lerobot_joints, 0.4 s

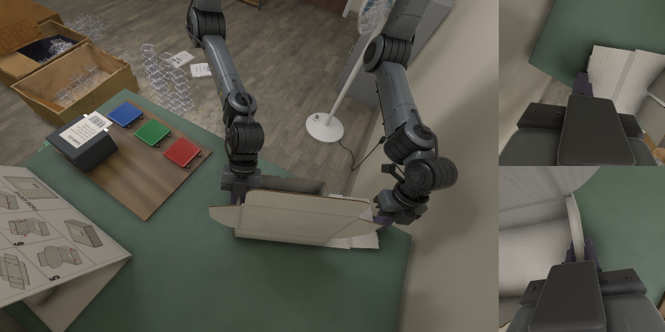R joints 8 7 -29 82 10 -58 20, 549 -123 863, 52 0 -85, 1 -100 0, 13. L joints 12 -3 3 79 17 -78 -19, 541 265 865, 21 1 -98, 1 -100 -1, 0. Torso joints 581. Base. Camera 770 -116 1457, -52 2 -85, -10 99 8
{"right_j1.pos": 8.1, "right_j2.pos": 7.2, "right_j3.pos": -29.2, "right_j4.pos": 82.5, "right_j5.pos": 9.8, "right_j6.pos": -58.2, "right_j7.pos": 20.4, "right_grip.pos": 14, "left_j1.pos": 11.7, "left_j2.pos": -3.0, "left_j3.pos": 2.7, "left_j4.pos": 78.8, "left_j5.pos": 16.7, "left_j6.pos": -77.8, "left_j7.pos": -18.6, "left_grip.pos": 0, "t1.pos": 580.8, "forward.pos": 0.0, "left.pos": 0.0, "turn_left.pos": 0.0}

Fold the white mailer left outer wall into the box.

{"right_j1.pos": 7.7, "right_j2.pos": 7.7, "right_j3.pos": -30.2, "right_j4.pos": 82.1, "right_j5.pos": 10.9, "right_j6.pos": -55.9, "right_j7.pos": 20.6, "right_grip.pos": 4, "left_j1.pos": 11.4, "left_j2.pos": -2.0, "left_j3.pos": -2.4, "left_j4.pos": 84.8, "left_j5.pos": 19.4, "left_j6.pos": -83.8, "left_j7.pos": -16.6, "left_grip.pos": 0, "t1.pos": 580.5, "forward.pos": 0.0, "left.pos": 0.0, "turn_left.pos": 0.0}
